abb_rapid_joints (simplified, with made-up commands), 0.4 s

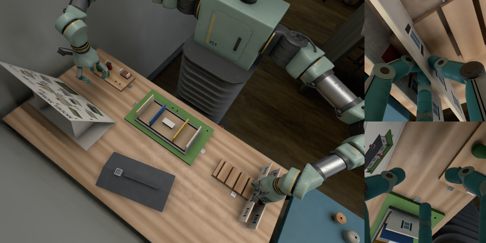R joints 89 68 -90 103 -125 108 0, 454 -410 168, 0 0 -100, -100 1 0, 57, tips 0 -36 146, 31 18 146, -32 18 147. L joints 96 70 -117 100 -115 80 -84, 432 450 69, 0 0 -100, -1 -100 0, 1, tips 0 12 146, 6 -4 145, -4 -4 145. Torso joints 387. Base. Camera 732 151 859, -42 -16 -89, -55 82 11
T_ROB_R: MoveAbsJ [89.4,68.0,-90.0,102.6,-125.0,108.4,0.3], v10, fine, tool0;
T_ROB_R: g_MoveTo 56.6;
T_ROB_R: Set_thumb [0.0,-36.4,146.3];
T_ROB_R: Set_index [31.2,18.0,146.5];
T_ROB_R: Set_middle [-31.5,18.2,146.6];
T_ROB_L: MoveAbsJ [95.7,70.2,-117.2,99.8,-114.7,80.5,-83.8], v10, fine, tool0;
T_ROB_L: g_MoveTo 0.5;
T_ROB_L: Set_thumb [0.0,11.8,146.1];
T_ROB_L: Set_index [6.3,-4.0,144.8];
T_ROB_L: Set_middle [-4.1,-3.8,145.3];
Set_torso [386.5];
Set_base [0.0,0.0,0.0];

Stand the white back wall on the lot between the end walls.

T_ROB_R: MoveAbsJ [89.4,68.1,-90.0,102.7,-125.0,108.4,0.3], v10, fine, tool0;
T_ROB_R: g_MoveTo 56.8;
T_ROB_R: Set_thumb [0.0,-37.0,146.2];
T_ROB_R: Set_index [31.6,18.1,146.5];
T_ROB_R: Set_middle [-31.4,18.4,146.5];
T_ROB_L: MoveAbsJ [100.8,71.2,-116.5,101.7,-115.2,87.1,-85.9], v80, fine, tool0;
T_ROB_L: g_MoveTo 39.4;
T_ROB_L: Set_thumb [0.0,-19.3,124.1];
T_ROB_L: Set_index [-27.1,15.7,111.6];
T_ROB_L: Set_middle [28.8,16.8,109.1];
Set_base [0.1,-0.1,0.0];
